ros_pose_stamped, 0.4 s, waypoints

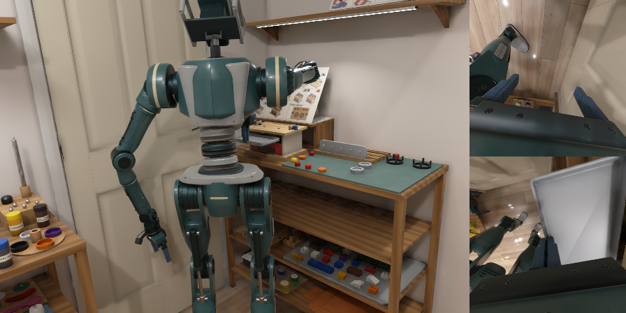R 361 -61 979, -1 0 -100, 77 -64 -1, 3. L 130 327 514, 14 -14 -98, 72 70 0, 110. Base. Camera -1325 -215 1387, 95 12 -28, 11 -99 -6
right_pose: {position: {x: 0.3612, y: -0.0611, z: 0.9788}, orientation: {x: -0.905, y: -0.426, z: 0.004, w: 0.003}}
right_gripper: {position: 0.0031}
left_pose: {position: {x: 0.1305, y: 0.3275, z: 0.5137}, orientation: {x: 0.387, y: 0.917, z: -0.039, w: 0.092}}
left_gripper: {position: 0.1100}
base: {forward: 0.0000, left: 0.0000, turn_left: 0.000}

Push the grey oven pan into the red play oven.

right_pose: {position: {x: 0.3695, y: -0.0610, z: 0.9779}, orientation: {x: -0.900, y: -0.437, z: -0.004, w: 0.002}}
right_gripper: {position: 0.0005}
left_pose: {position: {x: 0.1304, y: 0.3274, z: 0.5138}, orientation: {x: 0.387, y: 0.917, z: -0.038, w: 0.092}}
base: {forward: 0.0000, left: -0.0002, turn_left: 0.000}
